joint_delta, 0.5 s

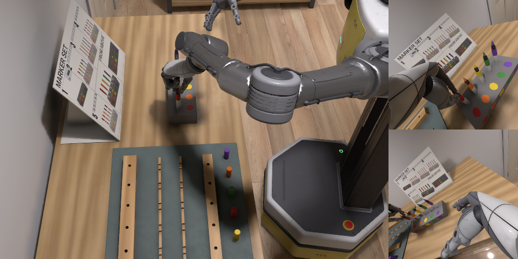R joints 30 81 -40 117 -87 29 -104, 525 -187 140, -2 91 -43, 91 -16 -38, 104, tips 9 -10 133, 25 112 135, 6 113 135, -11 113 131. L joints 100 63 -99 104 -109 48 -117, 637 157 137, 1 -1 -100, -98 19 -1, 0, tips 17 -40 134, 17 -61 135, 7 -48 69, -11 -45 61. Torso joints 659. Base. Camera 460 1104 1145, 8 -62 -78, -99 -13 0

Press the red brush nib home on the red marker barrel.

R499502501503500499501500i500500500m500500500r500500500 L507505503503512509491500t501486495i502514495m500499499r500498500 B500500500
